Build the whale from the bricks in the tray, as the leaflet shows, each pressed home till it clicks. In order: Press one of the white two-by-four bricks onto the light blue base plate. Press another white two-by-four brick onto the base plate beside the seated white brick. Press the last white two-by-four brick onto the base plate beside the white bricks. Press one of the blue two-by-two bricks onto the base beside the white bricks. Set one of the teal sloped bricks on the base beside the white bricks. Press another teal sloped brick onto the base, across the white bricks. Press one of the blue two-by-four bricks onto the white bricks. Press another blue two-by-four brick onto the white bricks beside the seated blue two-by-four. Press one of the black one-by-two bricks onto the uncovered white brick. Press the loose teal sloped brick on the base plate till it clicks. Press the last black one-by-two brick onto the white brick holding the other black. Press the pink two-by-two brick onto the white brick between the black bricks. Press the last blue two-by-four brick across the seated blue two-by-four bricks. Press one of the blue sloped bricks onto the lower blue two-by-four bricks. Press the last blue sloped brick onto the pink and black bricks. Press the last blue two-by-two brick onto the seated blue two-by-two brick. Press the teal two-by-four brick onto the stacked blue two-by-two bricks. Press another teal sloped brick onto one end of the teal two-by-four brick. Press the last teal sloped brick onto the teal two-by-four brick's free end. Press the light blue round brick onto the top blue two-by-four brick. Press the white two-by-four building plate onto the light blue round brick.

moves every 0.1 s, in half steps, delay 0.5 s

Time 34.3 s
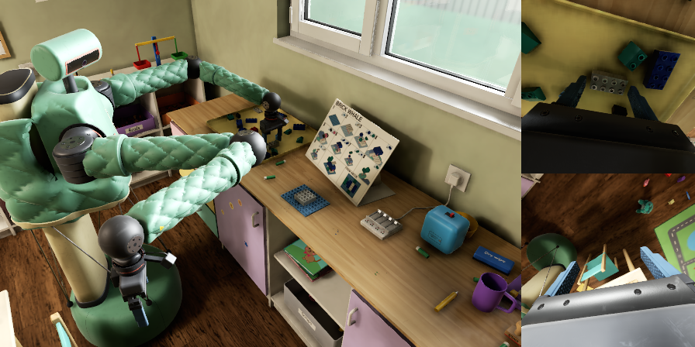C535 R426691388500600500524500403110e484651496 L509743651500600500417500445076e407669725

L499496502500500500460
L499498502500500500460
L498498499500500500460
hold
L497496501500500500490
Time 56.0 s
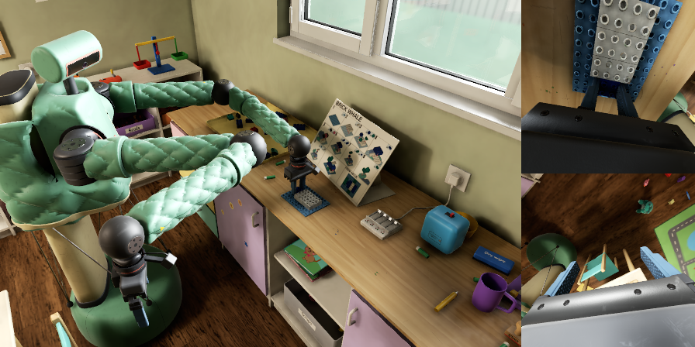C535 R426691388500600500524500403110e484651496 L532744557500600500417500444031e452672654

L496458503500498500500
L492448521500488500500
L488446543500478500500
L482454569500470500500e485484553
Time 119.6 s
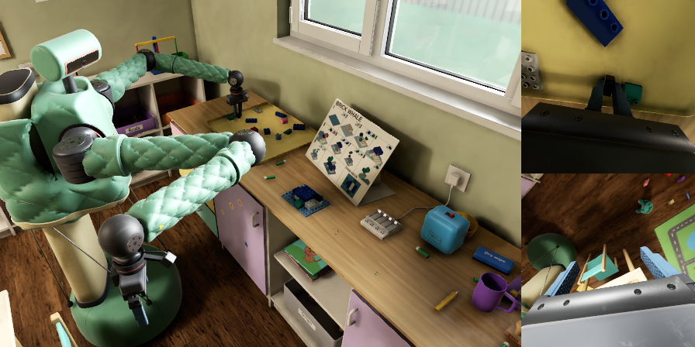C535 R426691388500600500524500403110e484651496 L463744734500600500414500450015e339667755

L509442469
L520450441
L530462417
L534472405
L537480398e578494483
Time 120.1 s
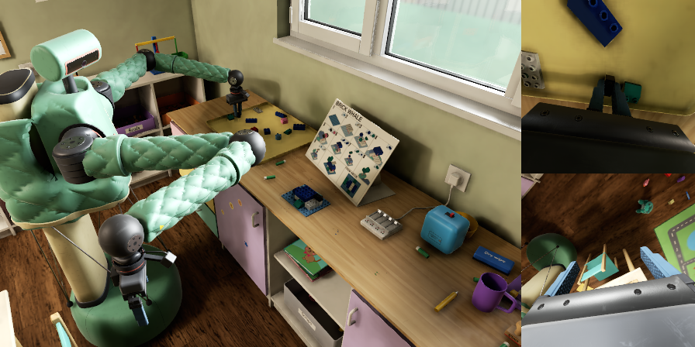C535 R426691388500600500524500403110e484651496 L463741734500600500414500450015e339665755

L537482393500498500500
L536482395
L536486395
L537488398e584500470
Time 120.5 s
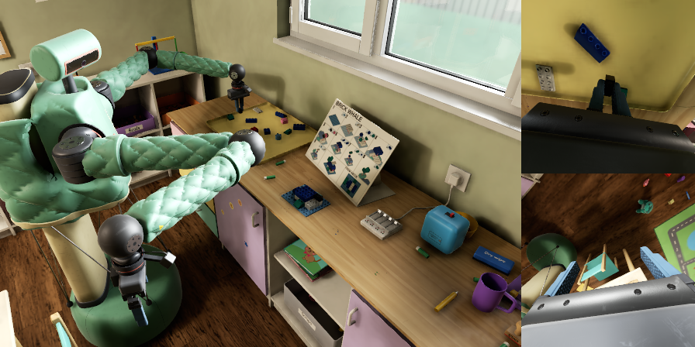C535 R426691388500600500524500403110e484651496 L468731721500600500414500450015e348664754

L538488396498498499500e586498467
L537488398e586500462
L536490395e588502457
L538490396e590502453
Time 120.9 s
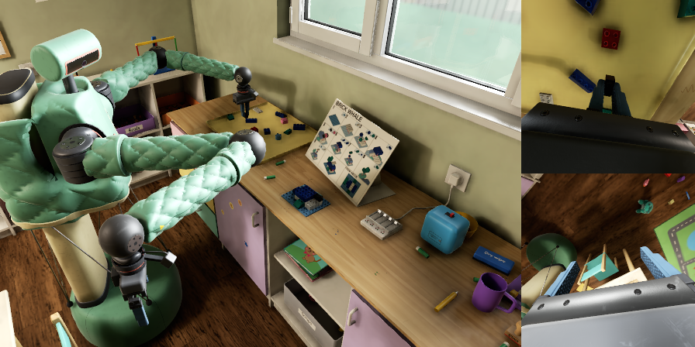C535 R426691388500600500524500403110e484651496 L477728698500600501414500449015e364663750

L537492398e591504447
L537492398500498500500e587504445
L535494397e588502439
L535494397
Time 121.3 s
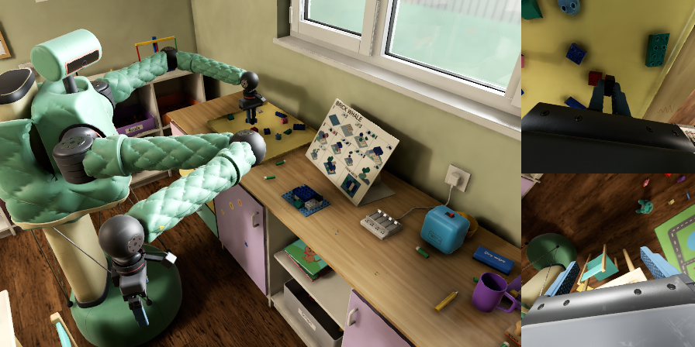C535 R426691388500600500524500403110e484651496 L485727676500600500415500448015e381662742

L536494395
L536494400499498497500
L536496400e579506425
L536496395e578502418
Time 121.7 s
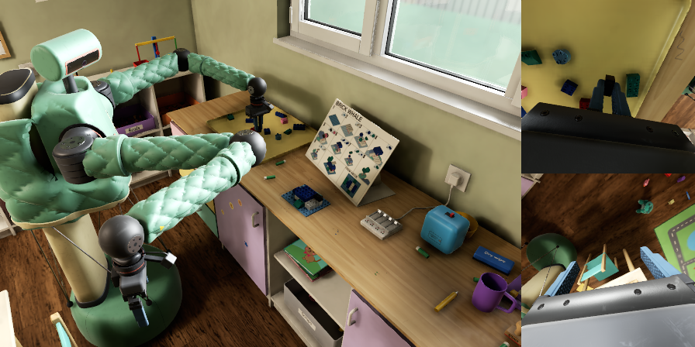C535 R426691388500600500524500403110e484651496 L494725653499600500415500447015e399661732

L536494400e575504416
L536496400500498500500e571510415
L537496398e569510409
L534498399e564508407
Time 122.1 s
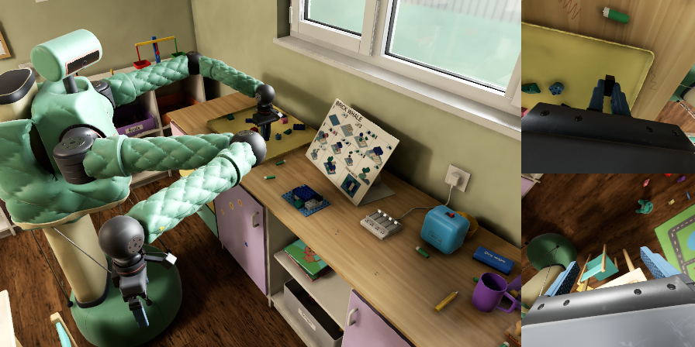C535 R426691388500600500524500403110e484651496 L503725631500600500416500446015e416661718

L534498399e560508405
L536498400e555510402
L536500400e552512399
L536500400499498497500e549510397
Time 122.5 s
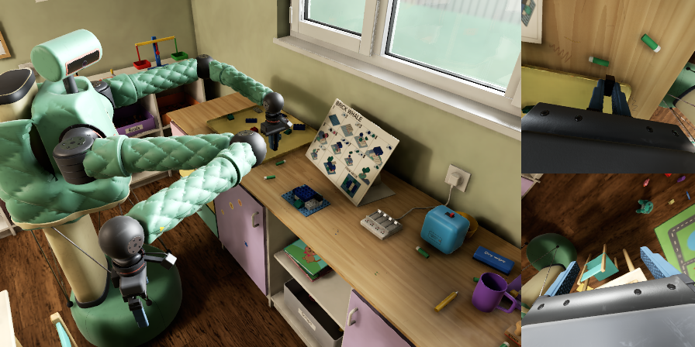C535 R426691388500600500524500403110e484651496 L512725608499600500416500446015e430661700

L536500395
L536500395
L535502401500498500500
L536504400e532512377
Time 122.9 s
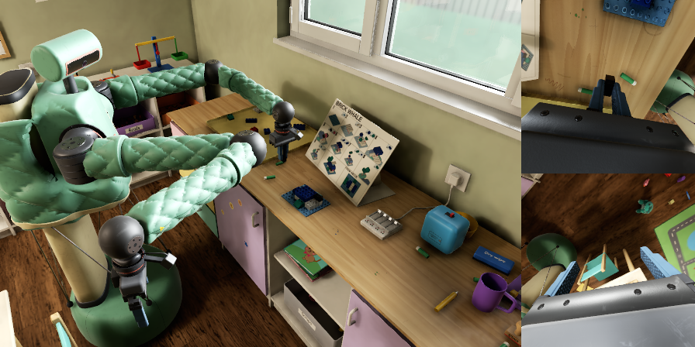C535 R426691388500600500524500403110e484651496 L521725586499600501416500446015e442661681

L536506400e524510376
L535506401e520518374
L532510409499498497500e512520377
L524518434
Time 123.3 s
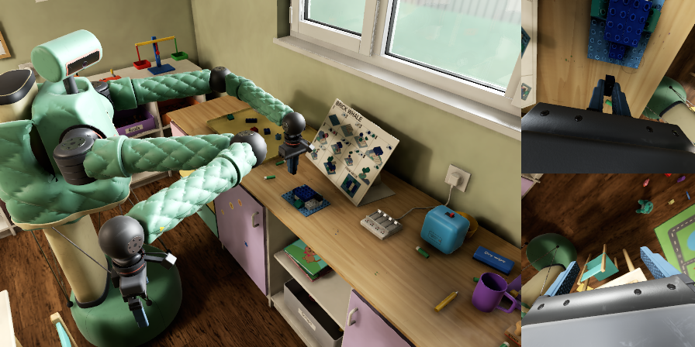C535 R426691388500600500524500403110e484651496 L529726563499600500417500445015e451663658

L516512459
L505512485
hold
hold
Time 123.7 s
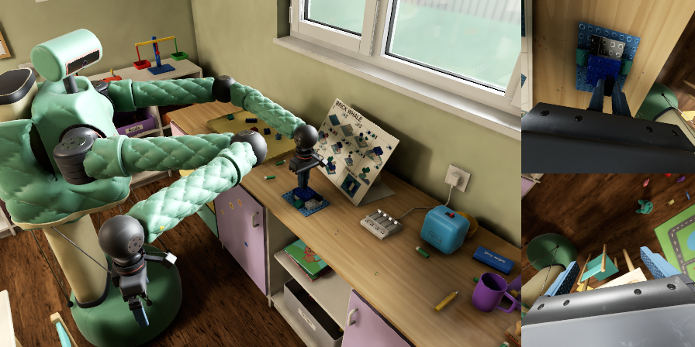C535 R426691388500600500524500403110e484651496 L538728541499600500417499444015e455665634

hold
hold
hold
L498496504
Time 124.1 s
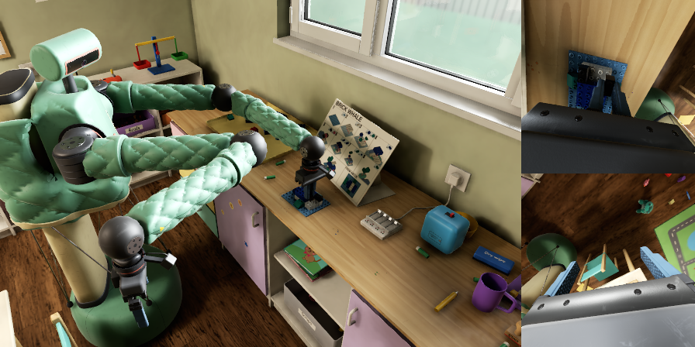C535 R426691388500600500524500403110e484650497 L541731533500600500418500443015e456666627

L497496505
hold
hold
hold
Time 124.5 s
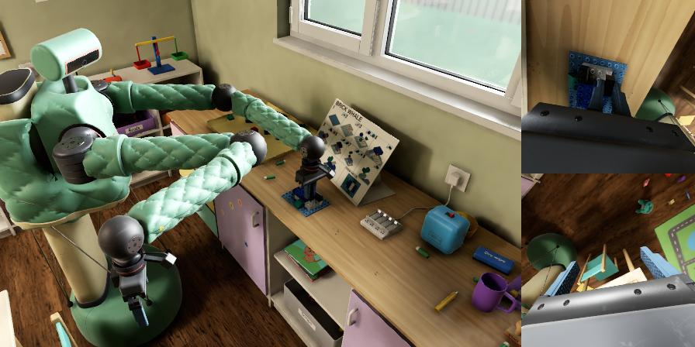C535 R426691388500600500524500403110e484650496 L541731533500600500417500444015e456666627

L496504503
L496510504500502500500
L496514503
L497514501
L496514503
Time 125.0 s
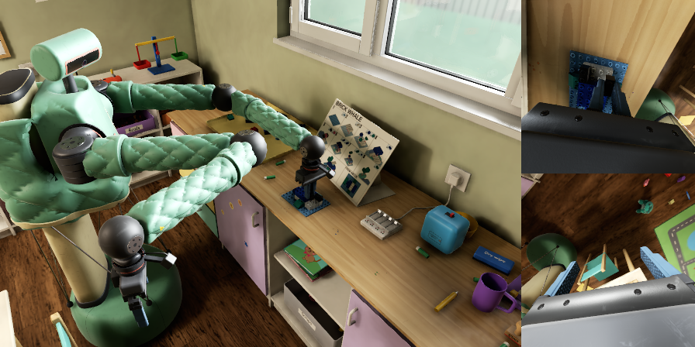C535 R426691388500600500524500403110e484650496 L541731533500600500418500443015e456666627

L496512503
L496510503
L496508503
L496506503
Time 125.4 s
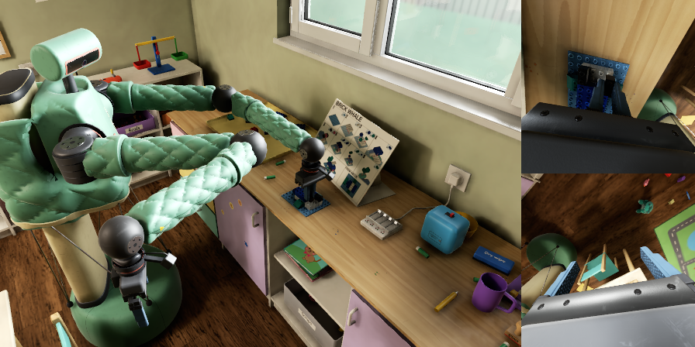C535 R426691388500600500524500403110e484650496 L541735534500600500417500444015e456669627

L497506501
L497506501
L497508501
L499510502
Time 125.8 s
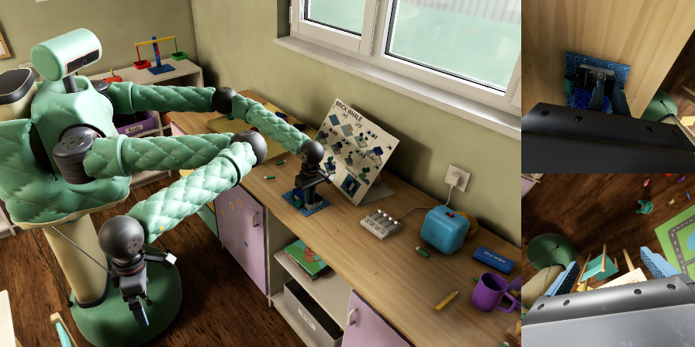C535 R426691388500600500524500403110e484650496 L541738534500600500417500444015e455670627

hold
L499504502
L497500501
L497498501
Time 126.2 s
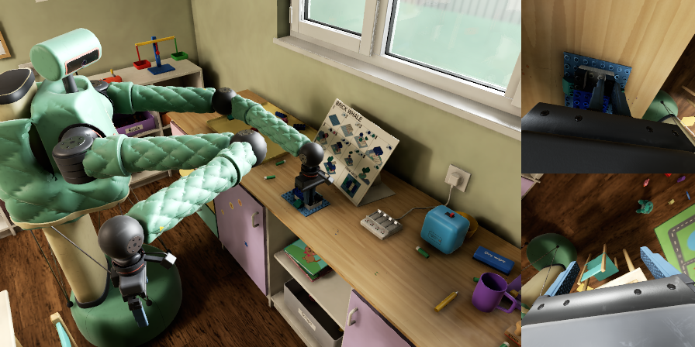C535 R426691388500600500524500403110e484650496 L541739534500600500417500444015e455671627

hold
hold
L497498501500500500523
hold
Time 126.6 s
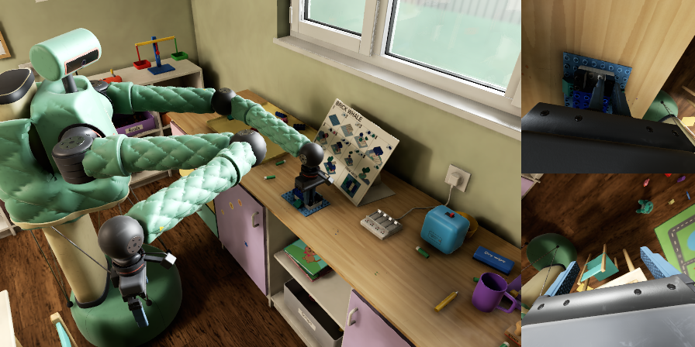C535 R426691388500600500524500403110e484650496 L541739534500600500417500444015e455671627

hold
hold
L499492502
L496474503e502492483
L496458507e500482491
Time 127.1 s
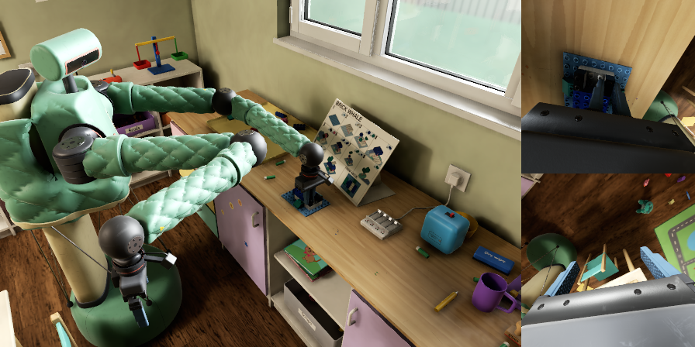C535 R426691388500600500524500403110e484650496 L541739534500600500417500444016e455671627

L495456533500492500500e498486517
L494462566500484500500e497490547
L493472595500480500500e495496569
L491478605500478500500e491500578
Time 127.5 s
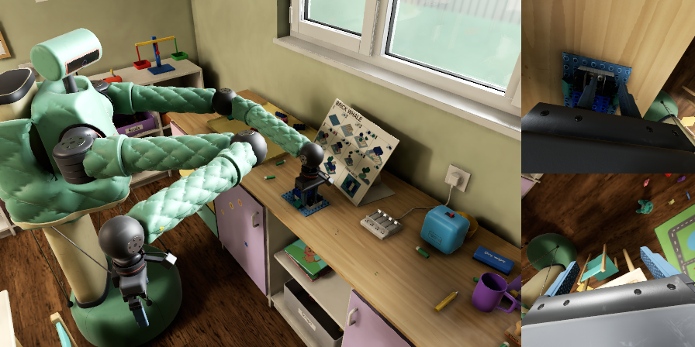C535 R426691388500600500524500403110e484650496 L541739534499600500417500444038e456670627

L491482609500478500500e488500579
L490486611500478500500e482502582
L491490609500476500500e480506577
L492490612499476502500e480502573
